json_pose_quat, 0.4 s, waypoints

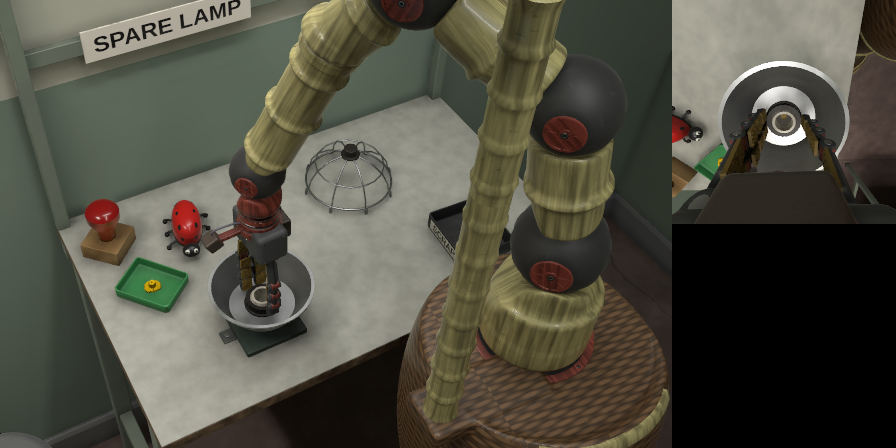R 346 302 86, -1 0 -100, -99 -10 1, 56. Camera -504 625 1241, 60 -32 -74, -43 -90 4
{"arm": {"position": [0.346, 0.302, 0.086], "rotation": [0.002, 0.743, -0.669, -0.002], "gripper": 0.056}}

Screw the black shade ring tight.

{"arm": {"position": [0.346, 0.301, 0.086], "rotation": [0.003, 0.716, -0.698, -0.002], "gripper": 0.051}}
